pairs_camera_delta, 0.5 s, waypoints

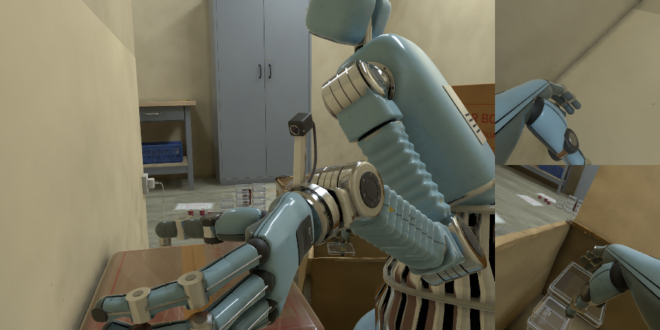R 348 314 1439, -21 97 13, -5 -15 99, 95, tips 14 69 129, 27 182 113, 7 179 123, -13 175 117, -35 168 90. L -77 80 307, -99 10 8, 4 -27 96, 108, tips 16 -23 126, 25 -155 127, 7 -155 127, -11 -156 122, -28 -156 103. Camera 795, -3 -99 -17

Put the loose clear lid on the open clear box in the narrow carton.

R: position x=-1 y=+24 z=+3 rotation rx=+0.0 ry=+0.2 rz=+0.0 grip=-15 thumb thumb_x=+0 thumb_y=+5 thumb_z=-1 index index_x=+0 index_y=+0 index_z=+0 middle middle_x=+0 middle_y=-3 middle_z=+2 ring ring_x=+0 ring_y=-3 ring_z=+2 little little_x=+0 little_y=+0 little_z=+0 | L: position x=+0 y=+0 z=+0
